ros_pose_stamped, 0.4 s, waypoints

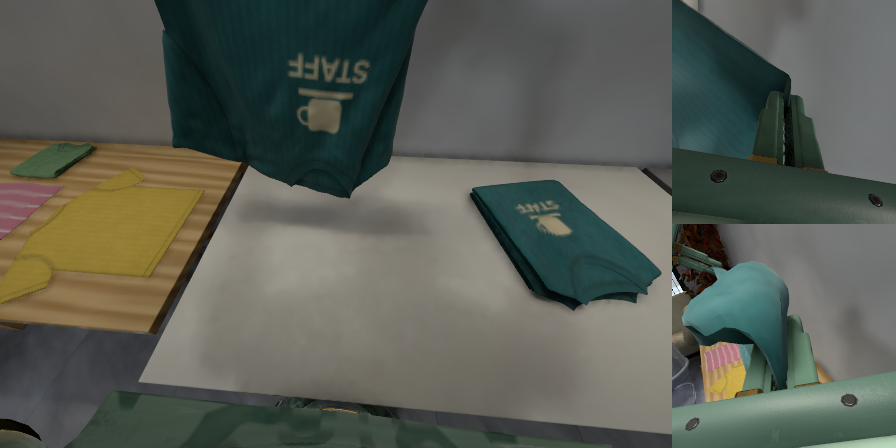R 570 -74 691, 39 92 -5, 92 -40 0, 6. L 554 240 698, 76 -14 -64, 64 0 77, 4. Base. Camera 165 6 488, 62 5 -78, 8 -100 0
right_pose: {position: {x: 0.5698, y: -0.0739, z: 0.6914}, orientation: {x: -0.606, y: -0.397, z: -0.575, w: 0.380}}
right_gripper: {position: 0.0061}
left_pose: {position: {x: 0.5544, y: 0.2400, z: 0.6985}, orientation: {x: 0.660, y: 0.619, z: 0.254, w: 0.343}}
left_gripper: {position: 0.0039}
base: {forward: 0.0000, left: 0.0000, turn_left: 0.000}

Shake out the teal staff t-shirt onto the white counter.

right_pose: {position: {x: 0.6169, y: -0.1062, z: 0.6780}, orientation: {x: -0.629, y: -0.351, z: -0.606, w: 0.338}}
right_gripper: {position: 0.0052}
left_pose: {position: {x: 0.6003, y: 0.2122, z: 0.6845}, orientation: {x: 0.644, y: 0.608, z: 0.287, w: 0.364}}
left_gripper: {position: 0.0003}
